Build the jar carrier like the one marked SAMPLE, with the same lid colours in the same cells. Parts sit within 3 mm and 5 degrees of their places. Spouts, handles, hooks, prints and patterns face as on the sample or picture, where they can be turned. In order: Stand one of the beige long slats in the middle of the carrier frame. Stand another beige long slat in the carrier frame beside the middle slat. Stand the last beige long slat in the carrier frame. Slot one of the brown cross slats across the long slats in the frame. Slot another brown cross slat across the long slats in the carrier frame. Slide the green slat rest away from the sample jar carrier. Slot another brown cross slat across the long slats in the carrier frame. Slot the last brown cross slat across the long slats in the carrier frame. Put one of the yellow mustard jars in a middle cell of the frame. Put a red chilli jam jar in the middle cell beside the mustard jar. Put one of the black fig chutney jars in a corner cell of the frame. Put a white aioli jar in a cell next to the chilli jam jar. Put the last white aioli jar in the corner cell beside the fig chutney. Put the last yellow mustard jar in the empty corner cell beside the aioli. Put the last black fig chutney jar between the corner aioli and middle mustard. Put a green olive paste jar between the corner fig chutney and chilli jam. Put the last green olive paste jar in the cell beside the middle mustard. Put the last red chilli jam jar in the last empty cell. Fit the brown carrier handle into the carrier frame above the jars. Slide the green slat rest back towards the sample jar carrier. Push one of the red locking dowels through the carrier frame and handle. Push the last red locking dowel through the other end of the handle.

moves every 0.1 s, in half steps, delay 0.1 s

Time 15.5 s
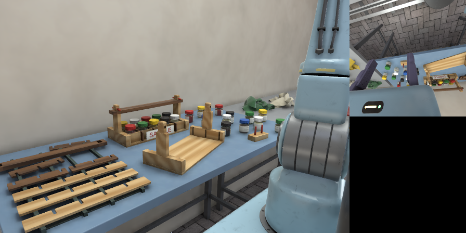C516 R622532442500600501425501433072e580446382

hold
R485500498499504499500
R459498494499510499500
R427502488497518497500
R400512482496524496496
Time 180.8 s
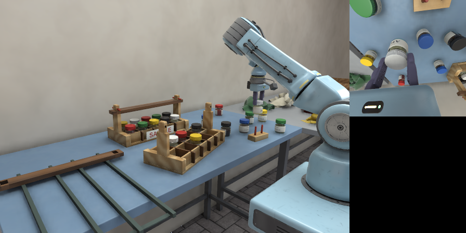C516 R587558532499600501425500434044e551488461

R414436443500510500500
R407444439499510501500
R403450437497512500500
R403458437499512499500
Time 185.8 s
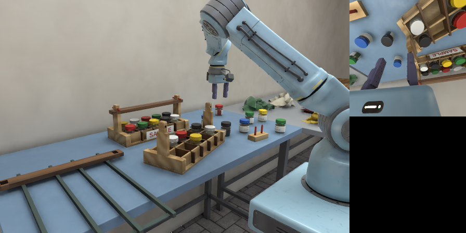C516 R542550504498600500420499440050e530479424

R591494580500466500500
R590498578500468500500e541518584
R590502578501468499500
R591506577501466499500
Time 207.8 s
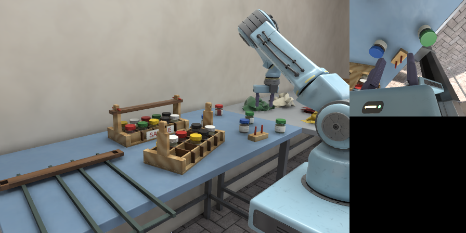C516 R609566538499600499600501496050e569489473

R495518605501484501500
R475518598503490500500
R462516583503494500500
R457510563
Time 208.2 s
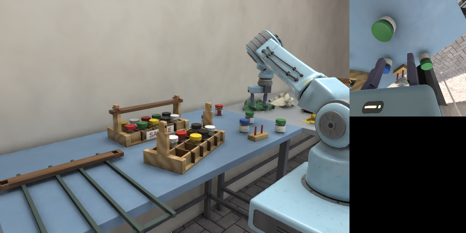C516 R606569557499600500600501505050e577500482

R468506539
R482502519
R493502507500500500500
hold
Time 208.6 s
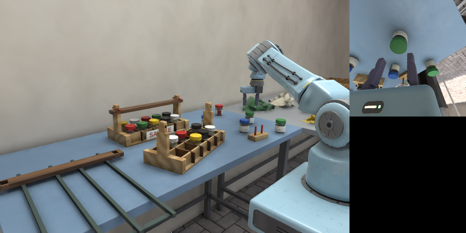C516 R601570564499600500600501505050e581509486

hold
R500524500
R501546501
R501552501
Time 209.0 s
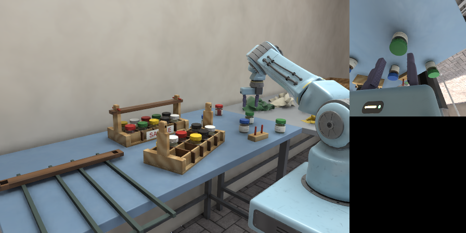C516 R601574564499600500600501505050e581510487

R500542500
R497530500
R494524500
hold
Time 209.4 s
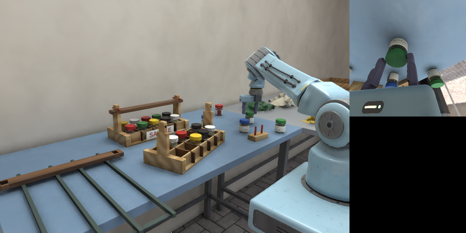C516 R600582565499600500600501505050e580515488

R497502500
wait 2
R500500500500500500460
R500500500500500500460
R500500500500500500460
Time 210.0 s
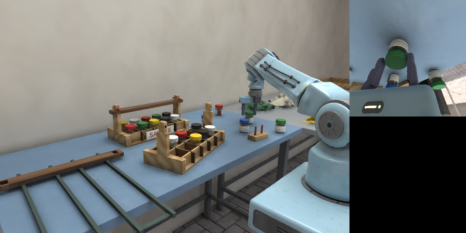C516 R600583565499600500600501505050e579515488

R500500500500500500460
R500496500500500500490
R500476500500500500490
R499450499500500500490
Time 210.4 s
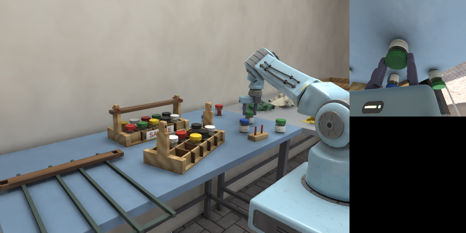C516 R600583565499600500600501505044e579514488

R488430489500506500500
R472422474500514500500
R447422453500524500500
R428430435500534500500
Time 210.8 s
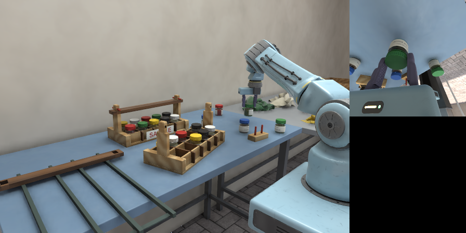C516 R595567561499600500600501498044e573502481

R417442426499538499500
R413448422499540499500
R411452419500542500500
R411456419500542500500
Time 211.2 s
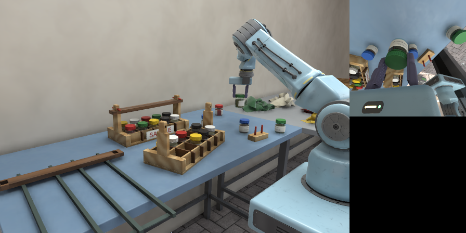C516 R580556546500600500596500473044e560491469

R409458418499542501500
R409462418499542501500
R411466419500542500500
R409468418500542500500
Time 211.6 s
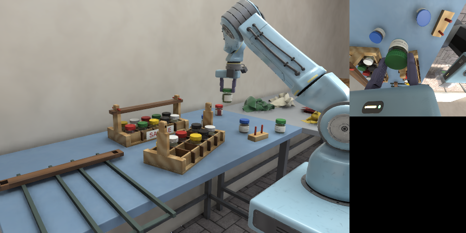C516 R558547526499600500580501440044e545478445

R408470416500542500500
R406474417500544500500e459482410
R405478416500544500500
R407484415500544500500
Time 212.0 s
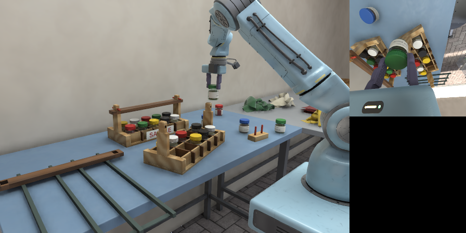C516 R537541507499600500557501418044e536473425

R408492416499544501500
R413502422499540501500
R430520437500532500500
R451538455500524500500
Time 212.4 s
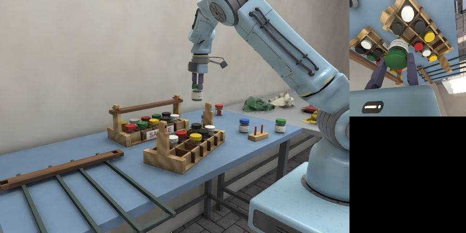C516 R520539491498600500532500405044e532472412

R476562479
R493580495500504500500
R500588500
R503588500500500500500e467546511
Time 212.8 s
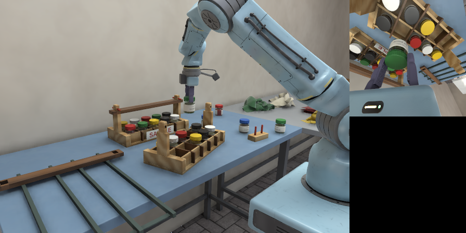C516 R513552485498600500521500402044e526478408

R501568499
R500550500
R500524500
hold
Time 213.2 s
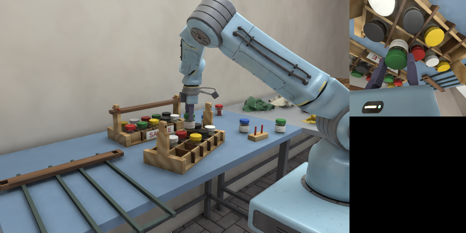C516 R513569485498600499521500402044e520486411

hold
R501498501
hold
hold
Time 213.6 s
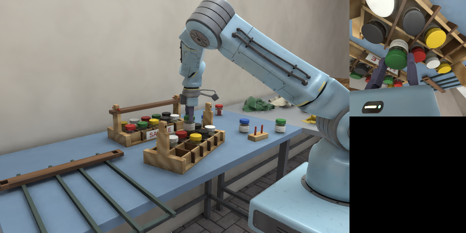C516 R513569485498600500521500402044e520486411

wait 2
R500514500
R500528500500502500500
R500538500
R501542499
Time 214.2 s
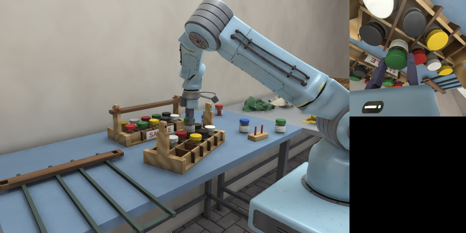C516 R513572485498600500520500402044e519488411

R500536500
R500524500
R500518500
R500514500
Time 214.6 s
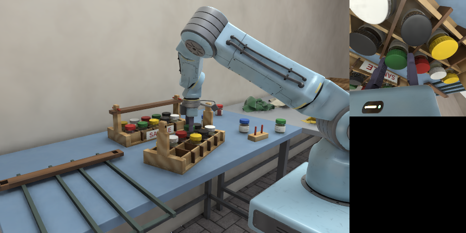C516 R514580485498600500520500402044e517493413

R500508500
hold
hold
R500500500
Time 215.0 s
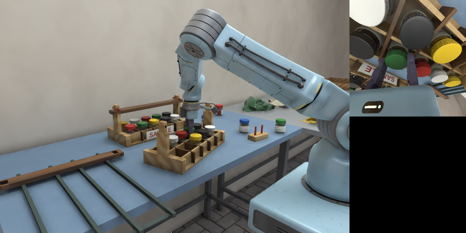C516 R513582485498600500520500402044e517493413

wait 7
R500500500500500500510
R500500500500500500506
hold
hold
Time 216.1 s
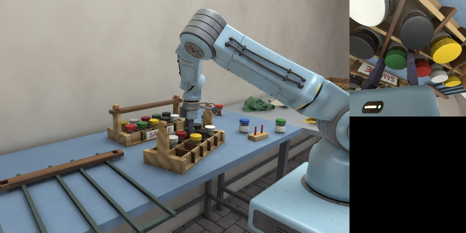C516 R513582485498600500520500402050e517493413

R500500500
R500500497
R502494496
R500478497
R500460500
R500440500
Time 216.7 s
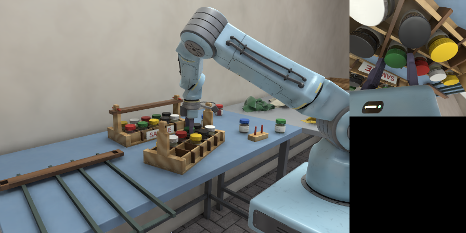C516 R514578484498600500520500402050e518490412

R500426500
R500412500
R507412502
R529426511500506500500
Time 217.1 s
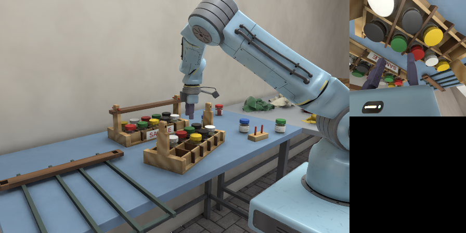C516 R514564484498600500520500402050e523483409

R557446521499512499500
R586466533499518499500
R606480539500522500500e524486535
R614490543500522500500
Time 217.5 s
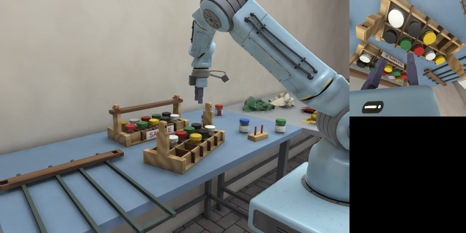C516 R525551489499600500512500401050e529475412

R613498541500522500500
R614502543500524500500
R614506543500524500500
R611510542501522499500
